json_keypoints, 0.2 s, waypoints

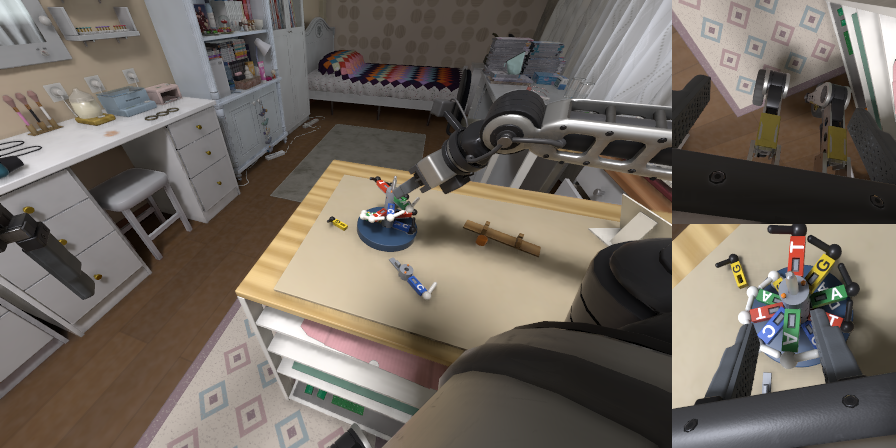R 377 -410 165, 62 4 -78, 8 -100 1, 42. L 377 142 229, 0 0 -100, 0 -100 0, 110. Base. Head -34 41. Camera 108 -48 441, 62 -43 -66, -57 -82 0
{"right": {"points": [303.0, -414.5, 259.0, 374.7, -378.7, 164.5, 379.8, -440.8, 165.3]}, "left": {"points": [376.7, 141.9, 348.9, 376.9, 76.8, 229.0, 376.8, 206.8, 228.9]}, "base": [0.0, 0.0, 0.000], "head": [-0.602, 0.721]}

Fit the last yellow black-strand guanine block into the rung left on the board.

{"right": {"points": [374.7, -350.9, 232.1, 408.9, -315.1, 118.4, 418.9, -376.6, 119.1]}, "left": {"points": [377.7, 141.7, 348.7, 377.8, 76.6, 228.8, 377.7, 206.6, 228.7]}, "base": [-0.3, 0.0, 0.000], "head": [-0.600, 0.722]}
